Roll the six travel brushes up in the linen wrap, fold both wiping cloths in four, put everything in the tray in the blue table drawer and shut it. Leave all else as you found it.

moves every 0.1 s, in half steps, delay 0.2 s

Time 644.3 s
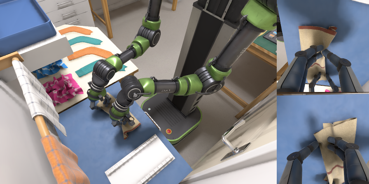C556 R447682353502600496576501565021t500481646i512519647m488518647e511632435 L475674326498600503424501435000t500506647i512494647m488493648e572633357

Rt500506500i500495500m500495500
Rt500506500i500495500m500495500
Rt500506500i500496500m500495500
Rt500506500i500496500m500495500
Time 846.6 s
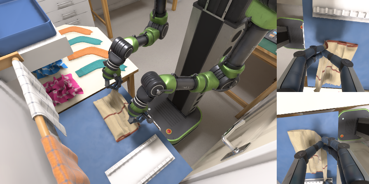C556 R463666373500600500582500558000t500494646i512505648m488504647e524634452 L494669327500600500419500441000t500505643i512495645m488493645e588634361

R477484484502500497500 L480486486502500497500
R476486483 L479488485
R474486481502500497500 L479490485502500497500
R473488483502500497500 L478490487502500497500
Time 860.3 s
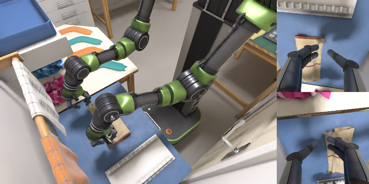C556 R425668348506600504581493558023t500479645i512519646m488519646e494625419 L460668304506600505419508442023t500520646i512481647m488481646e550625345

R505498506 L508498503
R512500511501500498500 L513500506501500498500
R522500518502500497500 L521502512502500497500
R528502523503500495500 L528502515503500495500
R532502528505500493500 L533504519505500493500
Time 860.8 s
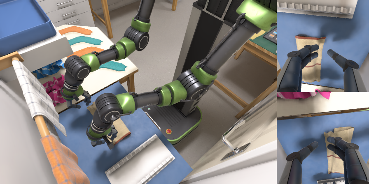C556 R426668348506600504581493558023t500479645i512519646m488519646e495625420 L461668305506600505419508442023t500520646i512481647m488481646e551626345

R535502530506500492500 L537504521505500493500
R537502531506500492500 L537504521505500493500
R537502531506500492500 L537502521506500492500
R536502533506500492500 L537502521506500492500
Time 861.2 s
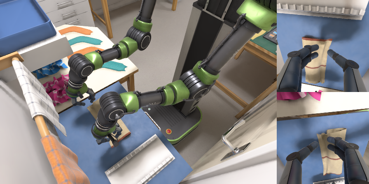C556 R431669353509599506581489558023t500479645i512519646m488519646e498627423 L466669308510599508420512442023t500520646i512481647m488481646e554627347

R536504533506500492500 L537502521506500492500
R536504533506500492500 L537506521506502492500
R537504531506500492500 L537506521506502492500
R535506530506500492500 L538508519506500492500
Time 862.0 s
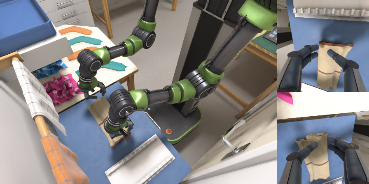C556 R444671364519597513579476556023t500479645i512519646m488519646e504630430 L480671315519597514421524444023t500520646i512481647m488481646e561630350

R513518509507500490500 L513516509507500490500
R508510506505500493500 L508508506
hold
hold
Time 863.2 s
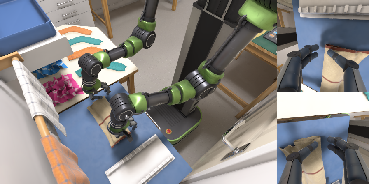C556 R448676368528594520576466555023t500479645i512519646m488519646e504630430 L484676318528594520424534445023t500520646i512481647m488481646e561630349

R502516501 L502516501
R502516501 L502514501
R502512501 L502512501
R502508501 L502508501
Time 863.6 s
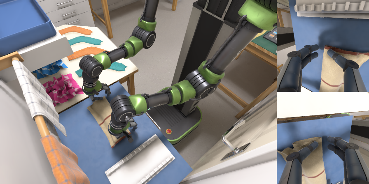C556 R448679368528594520576466555023t500479645i512519646m488519646e504630430 L484680318528594520424534445023t500520646i512481647m488481646e561630350

hold
hold
hold
R503500502 L505502503
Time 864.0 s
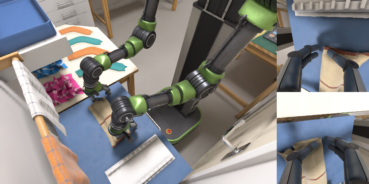C556 R448681368528594520577466555023t500479645i512519646m488519646e504630430 L484681318527594520423534445022t500520645i512481647m488481646e561630350

R505500503t500500501 L507502505
R510500507 L511502508
R513498509 L516502509
R515498510 L517502510
R516500512 L518502513t500502500
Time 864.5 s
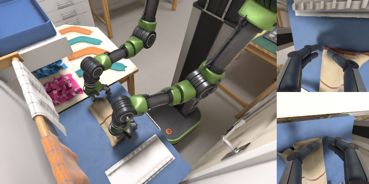C556 R449681368528594520577466555023t500480646i512519646m488519646e505630430 L484681318527594520423534445022t500519645i512481647m488481646e562630350

R516500512 L518500513
R516500512 L518500513t500502501
R516500512 L516502512t500502501
R515500510 L516502512
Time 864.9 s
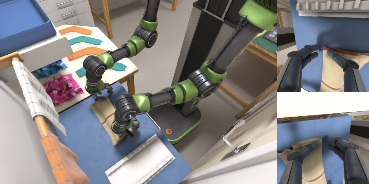C556 R451681370528594519577466555023t500480646i512519646m488519646e507631433 L487681320527594520423534445022t500520645i512481647m488481646e565631351

R511500508 L513502509
R508500506 L511502508
R505500503
hold
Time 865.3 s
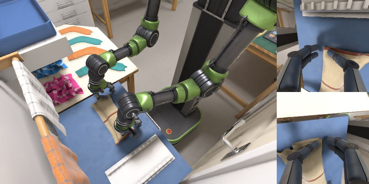C556 R454681372528594519577466555023t500480646i512519646m488519646e509632435 L489681322527594520423534445023t500520645i512481647m488481646e568632353

Rt500500499
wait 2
R505500503 L507502505
R508498506 L510502507
R515498510 L516502512
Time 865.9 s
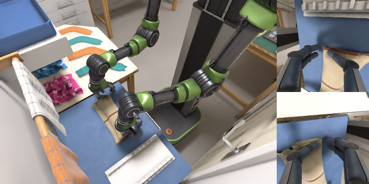C556 R454681372528594520577466555022t500480645i512519646m488519646e509632435 L490681322527594520423534445023t500520645i512481647m488481646e568632353

R520498514 L520502514
R523500516t500500501 L524502517
R524500517 L526502519t500502501
R524498517 L526502519
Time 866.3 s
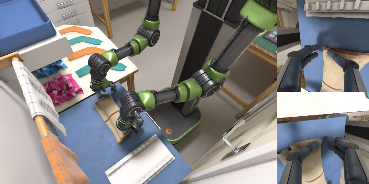C556 R456681373528594519577466555023t500480645i512519646m488519646e511633437 L492681323527594520423534445023t500520645i512481647m488481646e570632354

R524500517 L526502519
R524500517 L528502520
R524500517 L528502520
R524500517 L528502520t500501501
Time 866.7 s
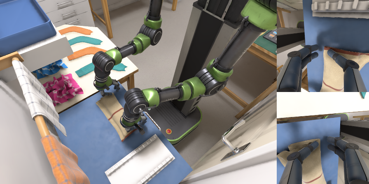C556 R460681376528594519577466555023t500480646i512519646m488519646e514633440 L496681326527594520423534445023t500521646i512481647m488481646e574633356

R526500516 L526502519
R526500516 L526502519
R524500517 L526502519501500498500
R524500517 L526502519
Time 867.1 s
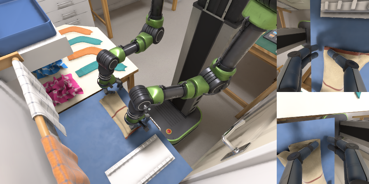C556 R464681379528594519577466555022t500480646i512519646m488519646e517634444 L500681330527594520423534445023t500520646i512481647m488481646e579634357

R523500516 L524502517t500501500
R518500513 L520502514
R513500509 L515502510
Rt500499499 L510502507
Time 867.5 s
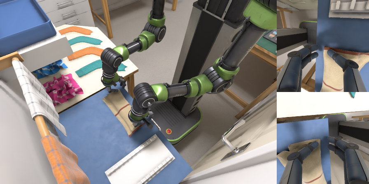C556 R469681382528594519577466555022t500480646i512519646m488519646e520634448 L504681332527594520423534445023t500520646i512481647m488481646e583634359

hold
Lt500502500
Rt500499500
hold
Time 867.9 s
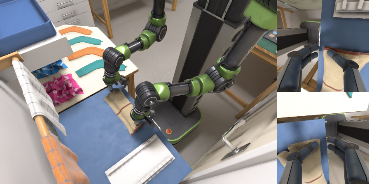C556 R470681383528594520577466555023t500480645i512519646m488519646e521634449 L506681334528594520424534445022t500520646i512481647m488481646e585634360

R502498501 L502500501
R502488501t500500501 L502490501
R502476501 L502478501
R502468501 L502470501t500501501
R502466501 L502466501t500499500
R502468501 L502466501
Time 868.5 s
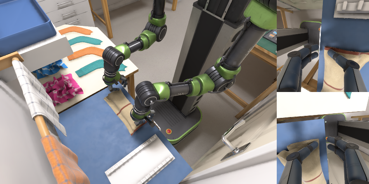C556 R470679383528594520577466555023t500479645i512519646m488519646e521634449 L506679334528594520424534445024t500521645i512481647m488481646e585634360

R502470501 L502468501
R502478501 L502478501
hold
hold
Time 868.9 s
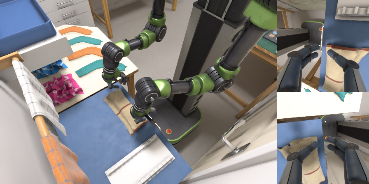C556 R470674383528594519577466555023t500479646i512519646m488519646e521634448 L506674334528594520424534445023t500521646i512481647m488481646e584634359

hold
R500486497497500505500t500496500i500505500m500504500 L497486500498500503500t500504500i500495500m500496500
R497470493494500508500t500491500i500509500m500509500 L491470499494500508500t500509500i500490500m500491500
R494446488488502516500 L484446498488500516500i500491500
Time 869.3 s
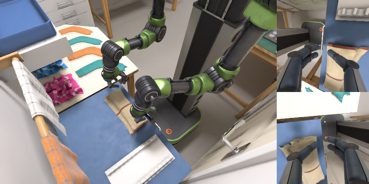C556 R470672383528594519577466555023t500479646i512519646m488519646e521634448 L506672334528594520424534445023t500521646i512481647m488481646e583634359

R490426483485502521500 L478426499485500521500
R487410481481504526500 L474410499483500524500
R483402478480504528500 L471402496480500528500
R485400477480504528500 L469400495480500528500
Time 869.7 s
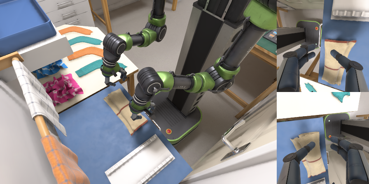C556 R468662381518598512580479556040t500471646i512528646m488528646e521634448 L502662333518597513421522443040t500529646i512472647m488472646e584634359

R483400476482504529500 L469400495480500528500
R483400476482504529500 L469400495480500528500
R483400476480502528500 L466400496480500528500
R479402475481502526500 L465402494481500526500
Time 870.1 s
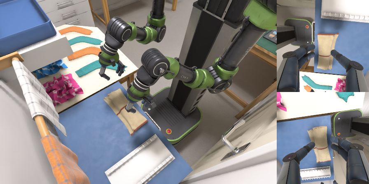C556 R464642375498600498583503555041t500470646i512528646m488528646e520634446 L495642332498600499419498442041t500530646i512472647m488472646e581634359

R477404474483502524500 L461404492481500526500
R473406473484502523500 L459406488483500524500
R471406472484502523500 L458406487484500523500
R466406471484500523500 L456408486485500521500
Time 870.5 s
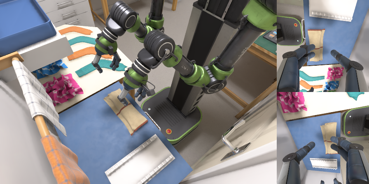C556 R460626371484598488583520553041t500470646i512528646m488528646e517634442 L489626330484598489420481443041t500530646i512472647m488472646e575633358

R465408470485500521500 L454408485485500521500
R462408471486500520500 L453410484486500520500
R462410471486500520500 L451410482486500520500
R460410469488500521500 L451410482486500520500
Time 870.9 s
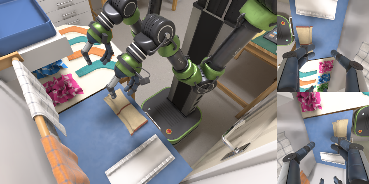C556 R453609365471593479579536550041t500470646i512528646m488528646e512632432 L480610327471594480424465446041t500530646i512472647m488472646e564631357

R460410469488500521500 L451410482486500520500
R460412469486500520500 L450412481486500520500
R460414467486500520500 L448414480486500520500
R452418464486500520500 L443418477486500520500
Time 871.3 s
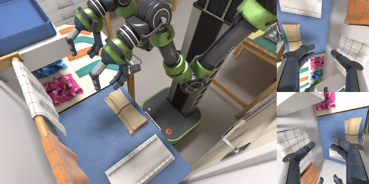C556 R446593359460587471574549546041t500470646i512528646m488528646e505628421 L471593323461588472429452449041t500530646i512472647m488472646e551627355

R447424460486500520500 L439424472486500520500
R436436455489498519500 L431438463487500518500
R430452450490498517500 L425452457488500516500
R426464449491498516500 L425466454490500515500
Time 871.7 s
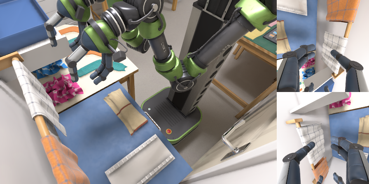C556 R435577350449578464566562542041t500470646i512528646m488528646e496621410 L458577317450579464436438454041t500530646i512472647m488472646e538620352

R430474453492498514500 L429474455491500513500
R445480463495496511500 L442482464494500513500
R460486474496498509500 L459488475496500509500
R480492486 L479492488
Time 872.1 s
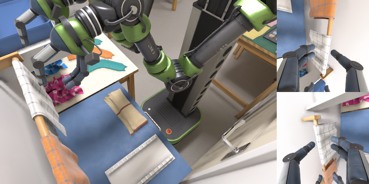C556 R421572341444572460560569540041t500470646i512528646m488528646e490617407 L444572309444573460441431458041t500530646i512471647m488472646e532616349

L493496495
hold
R502498501
hold
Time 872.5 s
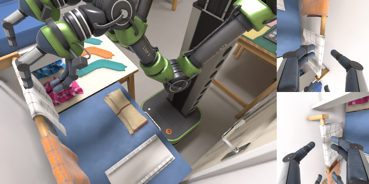C556 R419571340442571459559571539041t500470646i512528646m488528646e489617406 L441571307443571459442430458041t500530646i512471647m488472646e531615348

hold
R498502499 L498502499
R497508498 L497508498
R491516496 L492516494
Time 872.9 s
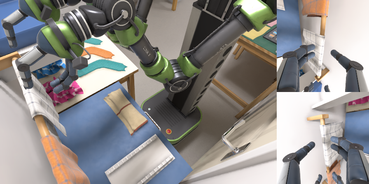C556 R418571339442571459559571539041t500470646i512528646m488528646e489617406 L441572307443571459443430458041t500530646i512471647m488472646e531615348

R486522492 L486522492
R481526489 L481526489
R479528488 L479528488
R479530488 L480530486
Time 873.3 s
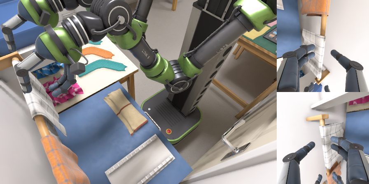C556 R416574338442571459559571539041t500470646i512528646m488528646e489617407 L439575305443571459442430458041t500530646i512471647m488472646e532616348

R479530488 L480530486
R479530488 L480530486
R480528486 L480528486
R480526486 L480526486
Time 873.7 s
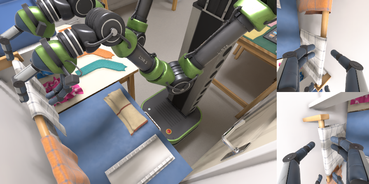C556 R412580336442571459559571539041t500470646i512528646m488528646e490618409 L435580303443571459442430458041t500530646i512471647m488472646e533617347

R480524486 L482524487
R485520490 L485518490
R490514493 L490514493
hold
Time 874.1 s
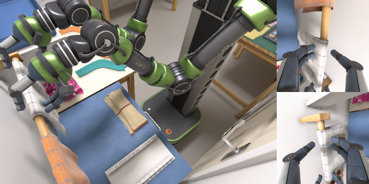C556 R408585333442571459559571539041t500470646i512528646m488528646e490619410 L431585300443571459442430458041t500530646i512471647m488472646e534617347

R500500500 L500502500
hold
hold
hold
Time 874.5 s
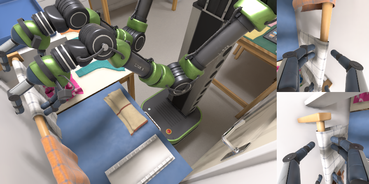C556 R407586332442571459559571539041t500470646i512528646m488528646e489619410 L430587299443571459443430458041t500530646i512471647m488472646e534617346

hold
hold
hold
hold
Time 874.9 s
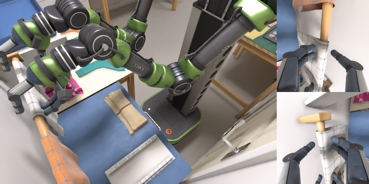C556 R407586332442571459559571539041t500470646i512528646m488528646e489619410 L429587299443571459443430458041t500530646i512471647m488472646e534617346

hold
hold
Rt500502500i500499500m500499500 Lt500498500i500502500m500501500
Rt500505500i500496500m500495500 Lt500495500i500505500m500505500
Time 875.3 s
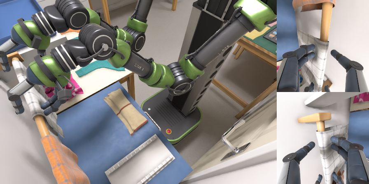C556 R407586332442571459559571539041t500470646i512528646m488528646e489619410 L430587299443571459443430458041t500530646i512471647m488472646e534617346

Rt500506500 Lt500495500i500505500
Rt500506500i500496500m500495500 Lt500495500i500505500m500505500
Rt500506500i500496500m500495500 Lt500495500i500505500m500505500
Rt500506500i500496500m500495500 Lt500495500i500505500m500505500
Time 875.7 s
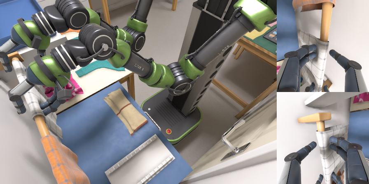C556 R407586332442571459559571539033t500475646i512525646m488524646e489619410 L430587299443571459443430458033t500525646i512476647m488476646e534617346

Rt500506500i500496500m500495500 Lt500495500i500505500m500505500
Rt500506500i500496500m500495500 Lt500495500i500505500m500505500
Rt500506500i500496500m500495500 Lt500495500i500505500m500505500
Rt500506500i500496501m500495500 Lt500495500i500505500m500505500
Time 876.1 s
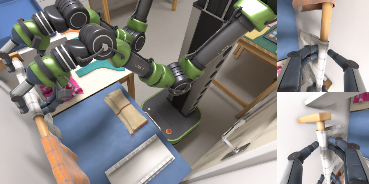C556 R407586332442571459559571539021t500482646i512521646m488519647e489619410 L430587299443571459443430458022t500520646i512481647m488481646e534617346

R502500501t500502499i500496500m500494499 Lt500495500i500506500m500505500
Ri500495500m500496499 Lt500494500i500507500m500506500
Ri500493499m500498499 Lt500498499i500508499m500507499
Li500504499m500508499
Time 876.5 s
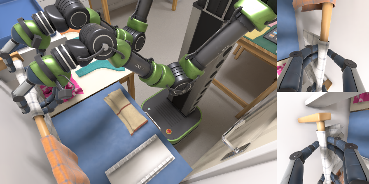C556 R407586332442570459559571539019t500483647i512519647m488519648e489619410 L430587299443571459443430458017t500517647i512484648m488483648e534617346

Ri500498499m500498499 Lt500494498i500506498m500505498
Rt500506498i500495498m500495499 Lt500491497i500508497m500506497
Rt500509497i500493497m500493498 Lt500488496i500510496m500509496
Rt500511496i500491497m500491497 Lt500487495i500511496m500510496
